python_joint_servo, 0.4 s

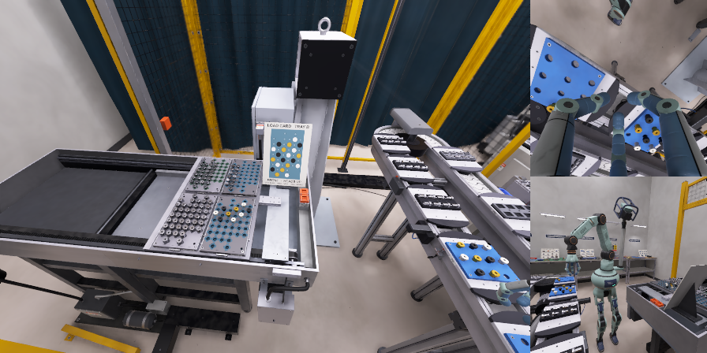R joints 63 18 112 8 48 -68, 200 -387 94, 1 1 -100, 100 0 1, 29, tips 0 -23 146, 20 11 146, -20 11 147. Torso joints 302. Base. Camera 54 211 626, 75 1 -66, 2 -100 0
arm.servo_j([1.097, 0.307, 1.962, 0.138, 0.838, -1.189])
arm.gripper.move(0.029)
arm.move_thumb(0.000, -0.023, 0.146)
arm.move_index(0.020, 0.011, 0.146)
arm.move_middle(-0.020, 0.011, 0.147)
torso.move(0.302)
base.move(0.000, 0.000, 0.000)

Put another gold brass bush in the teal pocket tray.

arm.servo_j([1.245, 0.445, 1.794, 0.131, 0.874, -1.264])
